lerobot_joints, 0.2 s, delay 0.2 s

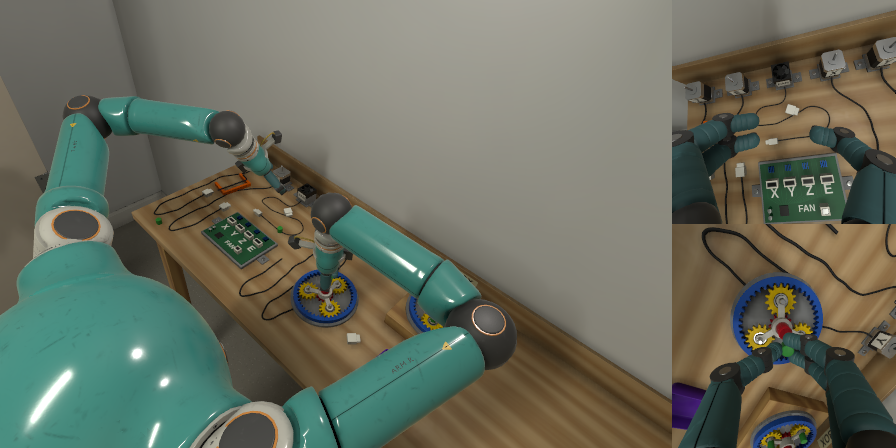R joints 118 50 -72 115 88 -85 59, 458 -15 91, 18 10 -98, 82 54 21, 2, tips 0 -10 145, 12 7 146, -12 12 147. L joints 101 89 -58 123 -108 79 -42, 556 274 145, 55 4 -83, -19 -97 -18, 49, tips 0 34 130, 12 -32 131, -12 -32 131. Torso joints 365. Base. Camera 11 -365 782, 58 45 -68, 67 -73 9
{"right_j1.pos": 118.5, "right_j2.pos": 50.3, "right_j3.pos": -72.3, "right_j4.pos": 115.2, "right_j5.pos": 88.2, "right_j6.pos": -85.3, "right_j7.pos": 58.5, "right_grip.pos": 2, "right_thumb_x.pos": 0.0, "right_thumb_y.pos": -9.8, "right_thumb_z.pos": 145.4, "right_index_x.pos": 11.5, "right_index_y.pos": 7.0, "right_index_z.pos": 146.0, "right_middle_x.pos": -11.5, "right_middle_y.pos": 12.2, "right_middle_z.pos": 146.9, "left_j1.pos": 101.4, "left_j2.pos": 88.8, "left_j3.pos": -58.4, "left_j4.pos": 123.3, "left_j5.pos": -107.7, "left_j6.pos": 79.3, "left_j7.pos": -41.7, "left_grip.pos": 39, "left_thumb_x.pos": 0.0, "left_thumb_y.pos": 34.1, "left_thumb_z.pos": 129.9, "left_index_x.pos": 11.5, "left_index_y.pos": -31.9, "left_index_z.pos": 130.7, "left_middle_x.pos": -11.5, "left_middle_y.pos": -32.3, "left_middle_z.pos": 131.4, "t1.pos": 365.5, "forward.pos": 0.0, "left.pos": 0.0, "turn_left.pos": 0.0}

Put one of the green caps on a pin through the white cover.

{"right_j1.pos": 120.0, "right_j2.pos": 39.3, "right_j3.pos": -75.2, "right_j4.pos": 101.3, "right_j5.pos": 95.3, "right_j6.pos": -89.2, "right_j7.pos": 58.6, "right_grip.pos": 0, "right_thumb_x.pos": 0.0, "right_thumb_y.pos": -1.9, "right_thumb_z.pos": 141.8, "right_index_x.pos": 11.5, "right_index_y.pos": 2.7, "right_index_z.pos": 144.2, "right_middle_x.pos": -11.5, "right_middle_y.pos": 3.5, "right_middle_z.pos": 143.3, "left_j1.pos": 101.6, "left_j2.pos": 89.0, "left_j3.pos": -58.2, "left_j4.pos": 123.3, "left_j5.pos": -107.4, "left_j6.pos": 79.5, "left_j7.pos": -41.8, "left_grip.pos": 39, "left_thumb_x.pos": 0.0, "left_thumb_y.pos": 34.1, "left_thumb_z.pos": 130.2, "left_index_x.pos": 11.5, "left_index_y.pos": -31.5, "left_index_z.pos": 130.6, "left_middle_x.pos": -11.5, "left_middle_y.pos": -32.2, "left_middle_z.pos": 131.5, "t1.pos": 363.8, "forward.pos": 0.0, "left.pos": 0.0, "turn_left.pos": 0.0}
